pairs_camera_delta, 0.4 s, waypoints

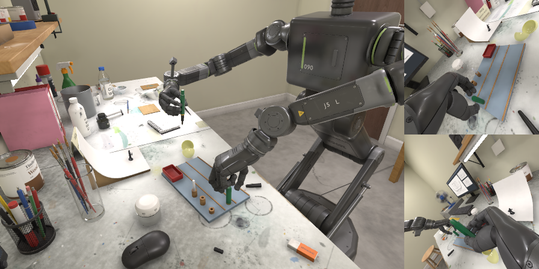R -75 -106 890, 67 52 -54, -73 33 -60, 11, tips 16 32 125, 22 57 126, 4 58 125, -12 57 121, -28 54 109. L 72 137 659, 4 87 48, 100 -3 -3, 25, tips 15 -27 124, 24 -66 125, 6 -67 125, -10 -40 66, -21 -39 59. Base. Camera 511, -4 -88 -48

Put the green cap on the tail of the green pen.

R: position x=+0 y=+0 z=+0 grip=-11 thumb thumb_x=+1 thumb_y=+20 thumb_z=-7 index index_x=-2 index_y=-12 index_z=-5 middle middle_x=+0 middle_y=-6 middle_z=-3 ring ring_x=-1 ring_y=-2 ring_z=+0 little little_x=+0 little_y=+0 little_z=+0 | L: position x=+0 y=+13 z=+7 rotation rx=-0.5 ry=+0.0 rz=+0.1 grip=-1 thumb thumb_x=+0 thumb_y=+0 thumb_z=+0 index index_x=+0 index_y=-1 index_z=+1 middle middle_x=+0 middle_y=+0 middle_z=+0 ring ring_x=+0 ring_y=+1 ring_z=+0 little little_x=+1 little_y=+0 little_z=+0 | base forward=+0 left=+0 turn_left=+0.0
